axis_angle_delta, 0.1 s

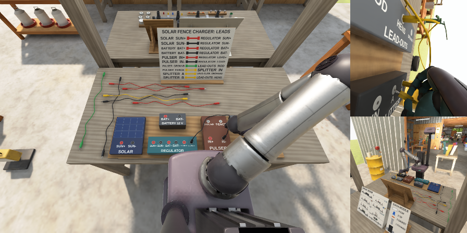R 227 -303 929, -60 -51 -61, 64 -77 1, 0, tips 17 35 106, 18 56 109, 6 46 63, -10 43 56, -22 42 51. Base. Head 0 62. Camera 5 151 1643, 47 0 -88, 0 -100 0

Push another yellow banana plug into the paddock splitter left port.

position: 1.0 0.6 -0.2; rotation: 0.84 0.25 0.49 0.4; gripper: 0.0; thumb: 0.4 2.3 -1.5; index: 0.6 -2.4 -2.1; middle: 0.0 0.0 0.0; ring: 0.0 0.0 0.0; little: 0.1 0.0 0.1
base: 0.0 0.0 0.0
